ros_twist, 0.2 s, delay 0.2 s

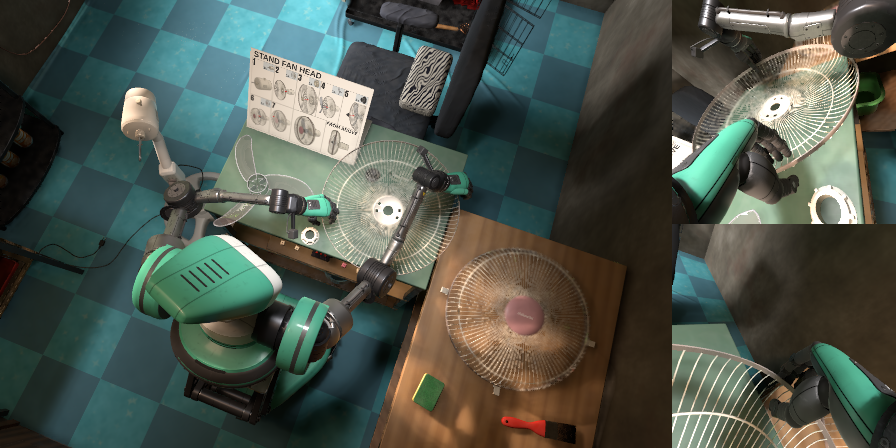R 697 -477 876, 2 -15 -99, 56 -82 14, 26, tips 15 25 124, 21 65 126, 4 67 125, -12 68 122, -28 70 109. L 453 -116 847, -3 -15 -99, -56 82 -11, 27, tips 15 -24 124, 21 -65 126, 4 -67 125, -12 -68 122, -28 -68 109. Base. Camera 71 -301 2259, 26 10 -96, 35 -94 0

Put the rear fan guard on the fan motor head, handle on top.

right_twist: {linear: {x: 0.001, y: -0.002, z: -0.004}, angular: {x: 0.00, y: 0.00, z: 0.00}}
right_gripper: {position: 0.012}
right_thumb: {thumb_x: 0.000, thumb_y: -0.001, thumb_z: 0.000}
right_index: {index_x: 0.000, index_y: -0.022, index_z: 0.000}
right_middle: {middle_x: 0.000, middle_y: -0.016, middle_z: 0.000}
right_ring: {ring_x: 0.000, ring_y: -0.019, ring_z: 0.000}
right_little: {little_x: 0.000, little_y: -0.016, little_z: 0.000}
left_twist: {linear: {x: -0.002, y: 0.000, z: -0.002}, angular: {x: 0.00, y: 0.00, z: 0.00}}
left_gripper: {position: 0.012}
left_thumb: {thumb_x: 0.000, thumb_y: -0.014, thumb_z: 0.000}
left_index: {index_x: 0.000, index_y: 0.019, index_z: 0.000}
left_middle: {middle_x: 0.000, middle_y: 0.000, middle_z: 0.000}
left_ring: {ring_x: 0.000, ring_y: 0.016, ring_z: 0.000}
left_little: {little_x: 0.000, little_y: 0.017, little_z: 0.000}
cmd_vel: {linear: {x: 0.000, y: 0.000}, angular: {z: 0.00}}
